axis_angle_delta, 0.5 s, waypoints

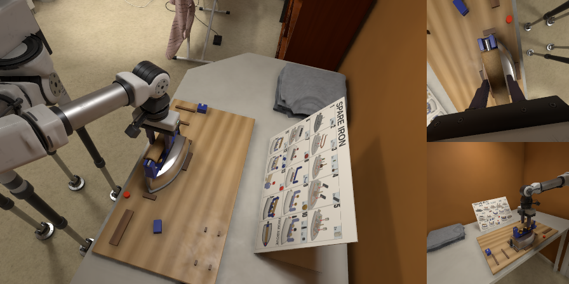R 566 18 154, 0 -1 -100, -100 2 0, 38. Base. Camera 786 -374 752, -10 59 -80, 96 27 7

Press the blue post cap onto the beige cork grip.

position: 0.3 -1.0 3.0; rotation: -0.01 0.00 1.00 5.6; gripper: 4.7
base: 0.0 0.0 0.0
